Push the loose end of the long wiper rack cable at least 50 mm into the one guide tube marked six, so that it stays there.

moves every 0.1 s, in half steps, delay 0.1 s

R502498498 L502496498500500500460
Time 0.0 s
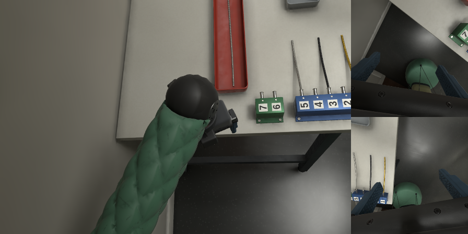C565 R609651401500600500594500535110e720615342 L482666303500600500594500535110e429629190

L506502509500504500460
L514512525500508500460
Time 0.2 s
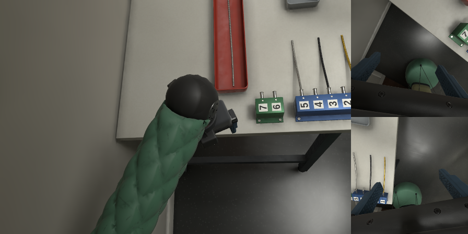C565 R609651401500600500594500535110e720615343 L483666304500600500594500534087e429630191

L525526545500514500460
L536536561500520500461
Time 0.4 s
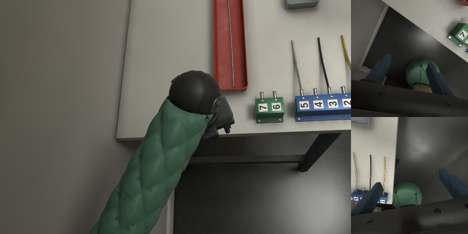C565 R609651401500600500594500535110e720615343 L485669309500600500596500530048e429630196

L542540570500524500500
L544542575502524502500
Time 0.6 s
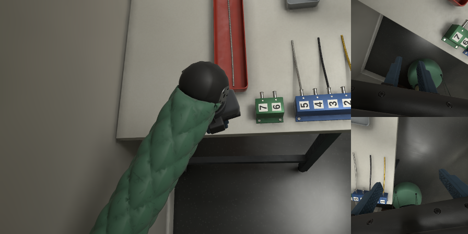C565 R609652402500600500594500535110e720615343 L489674316501600499598500521030e431631205

L542542574502524500500e523508591
L536540571502524500500
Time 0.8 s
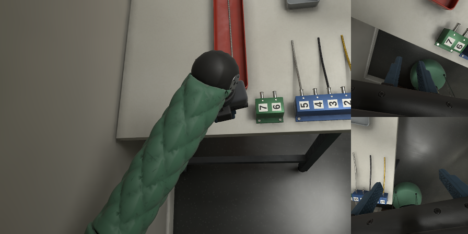C565 R609652402500600500594500535110e720615343 L493679324500600499599500512030e433632213

L526530561502520500500
L514522547502514500500
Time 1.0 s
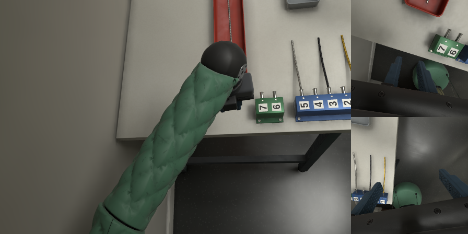C565 R609652402500600500594500535110e720615343 L496683332500600500600500504030e435633220

L507512530502508500500
L502504511500504500500
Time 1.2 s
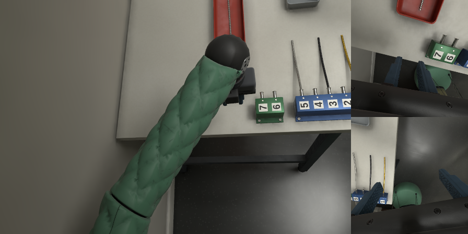C565 R609652402500600500594500535110e720615342 L497685335500600500600500501030e436633224

hold
L500496498
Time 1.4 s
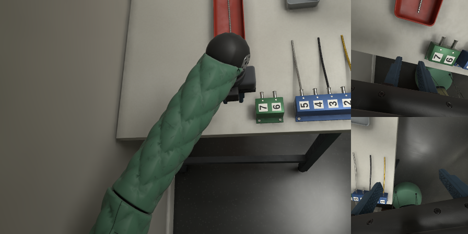C565 R609651401500600500594500535110e720615342 L497685335500600500600500500030e437633224

hold
hold
hold
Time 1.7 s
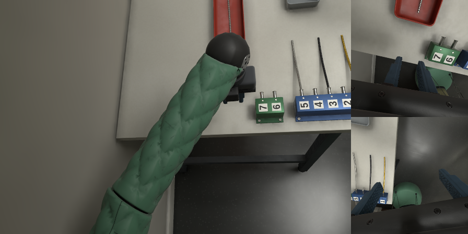C565 R609651402500600500594500535110e720615342 L497685336500600500600500500030e437633224

L503494496
hold
hold
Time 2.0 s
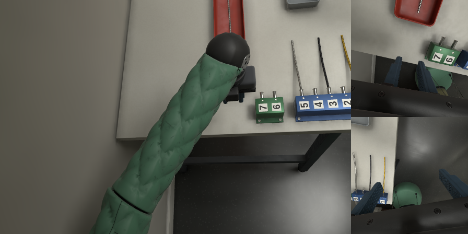C565 R609652402500600500594500535110e720615342 L497685335500600500600500500030e436633224

hold
L501504518
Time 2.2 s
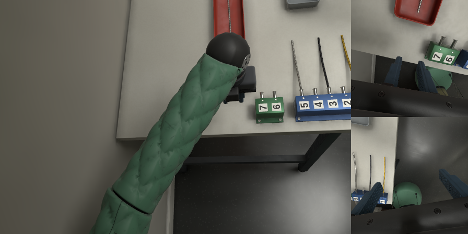C565 R609651401500600500594500535110e720615342 L497685335500600500600500500030e436633224

L501512541
L501522563e527510566
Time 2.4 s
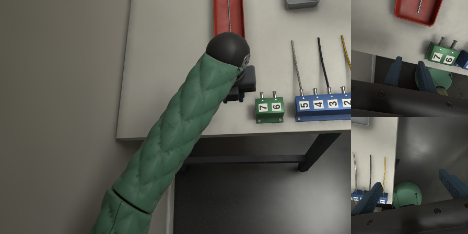C565 R609651401500600500594500535110e720615342 L497686338500600500600500500030e438634228

L502530580502502500500e534508575
L501536586
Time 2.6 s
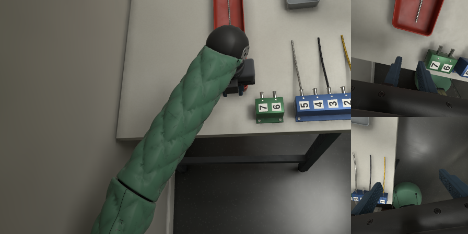C565 R609652402500600500594500535110e720615342 L497689346500600500600500500030e441634234

L501538586
L503536576500502502500
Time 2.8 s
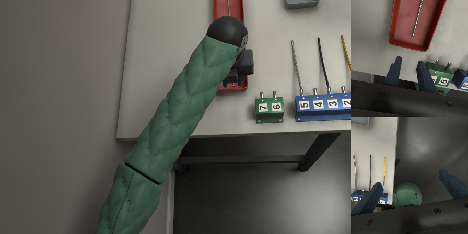C565 R609652402500600500594500535110e720615342 L497693355500600500600500500030e445636242

L502534567
L501526551
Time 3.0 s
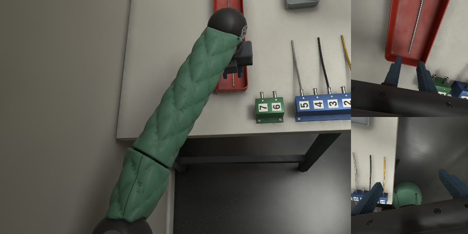C565 R609652402500600500594500535110e720615342 L498697364500600499600500499030e449638248

L500518533
L500506514
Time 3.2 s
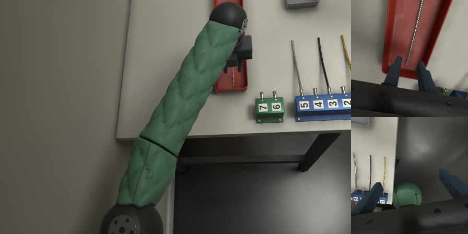C565 R609652402500600500594500535110e720615342 L498700369500600499600500499030e451640251

L500500502
L498498498502500500500
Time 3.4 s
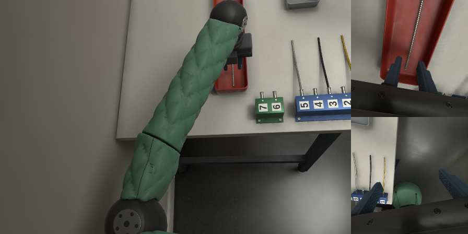C565 R610652402500600500594500535110e721615342 L498701370500600499600500499030e451640252

hold
L500498500
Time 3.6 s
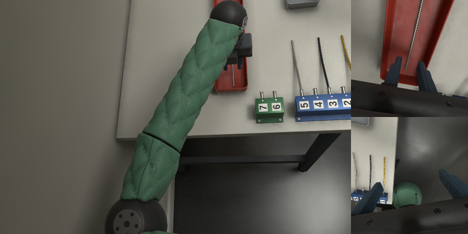C565 R610651401500600500594500535110e721615342 L498701370499600500600501499030e451640252

L500506510
L500516520e521510530
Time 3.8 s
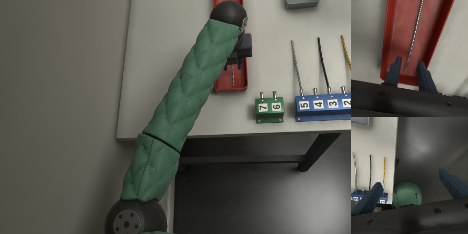C565 R610651402500600500594500535110e721615342 L498701371499600500600501499030e451640253

L501528527
L501534527
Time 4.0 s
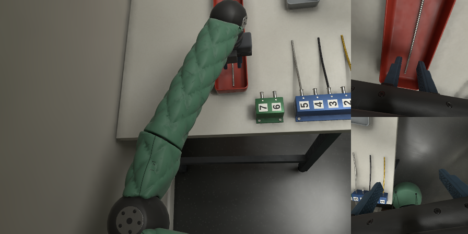C565 R610651402500600500594500535110e720615342 L498704373499600500600501499030e453641255

L499534518502500498500
L500526510
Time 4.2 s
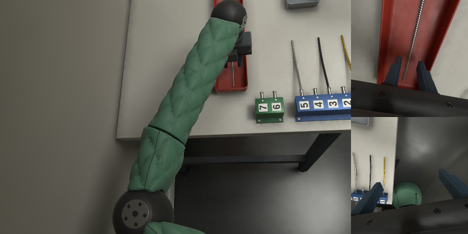C565 R610652402500600500594500535110e720615342 L498708376500600500600500499030e454643257

L500516502
L502508498
